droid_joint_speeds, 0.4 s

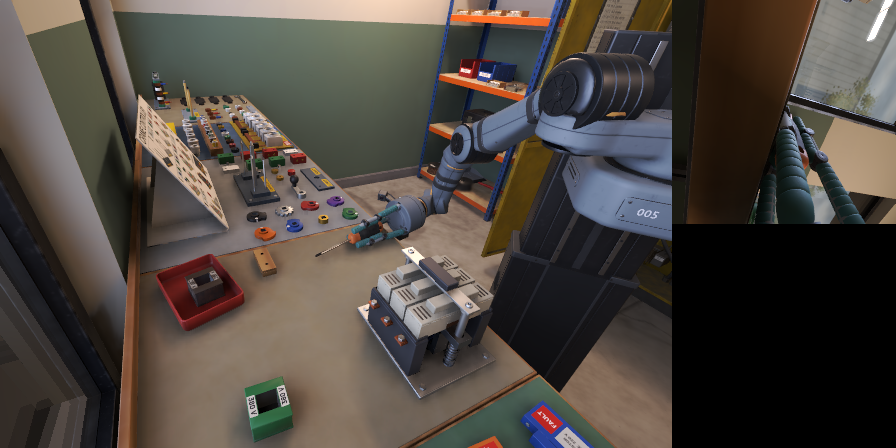R joints 69 76 116 46 27 116 8, 82 -495 874, 86 -51 -6, 47 73 50, 29. Torso joints 882. Base. Camera 732 -283 1345, -78 -32 -54, -41 91 4

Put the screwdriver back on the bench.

[0.00, 0.00, 0.00, 0.00, 0.00, 0.00, 0.00, 0.66, 0.000, 0.000, 0.000, 0.000]
